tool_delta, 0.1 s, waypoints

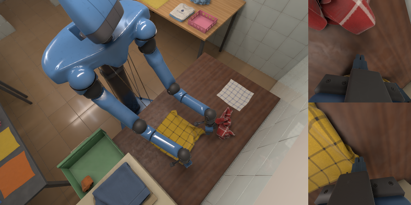R 117 1186 86, 11 99 -11, 56 -15 -81, 2. L 300 1185 290, 9 95 -29, -15 -28 -95, 2. Base. Camera 1232, -8 90 42, 100 8 0

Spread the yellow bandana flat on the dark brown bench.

R487511512497500513498 L514489510493506485498 B500500500
